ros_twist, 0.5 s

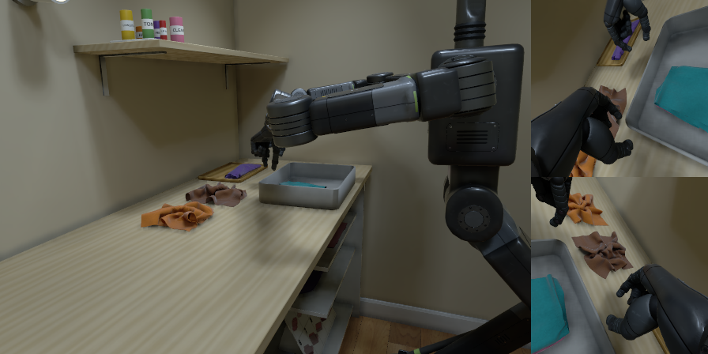R 604 -269 933, -3 5 -100, 80 60 1, 20, tips 15 23 124, 15 71 126, 6 43 74, -10 40 66, -21 39 59. L 539 -67 936, 1 0 -100, -78 63 -1, 23, tips 15 -20 124, 15 -73 125, 6 -44 74, -10 -40 66, -22 -39 60. Base. Camera 77 1053 1191, 38 -89 -24, -92 -39 -2

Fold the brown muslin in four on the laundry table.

right_twist: {linear: {x: 0.048, y: 0.035, z: -0.020}, angular: {x: 0.04, y: 0.02, z: -0.57}}
right_gripper: {position: 0.020}
right_thumb: {thumb_x: 0.000, thumb_y: 0.000, thumb_z: 0.000}
right_index: {index_x: 0.000, index_y: 0.000, index_z: 0.000}
right_middle: {middle_x: 0.000, middle_y: 0.000, middle_z: 0.000}
right_ring: {ring_x: 0.000, ring_y: 0.000, ring_z: 0.000}
right_little: {little_x: 0.000, little_y: 0.000, little_z: 0.000}
left_twist: {linear: {x: 0.103, y: 0.053, z: -0.040}, angular: {x: -0.08, y: 0.06, z: 0.60}}
left_gripper: {position: 0.023}
left_thumb: {thumb_x: 0.000, thumb_y: 0.000, thumb_z: 0.000}
left_index: {index_x: 0.000, index_y: 0.000, index_z: 0.000}
left_middle: {middle_x: 0.000, middle_y: 0.000, middle_z: 0.000}
left_ring: {ring_x: 0.000, ring_y: 0.000, ring_z: 0.000}
left_little: {little_x: 0.000, little_y: 0.000, little_z: 0.000}
cmd_vel: {linear: {x: 0.000, y: 0.000}, angular: {z: 0.000}}
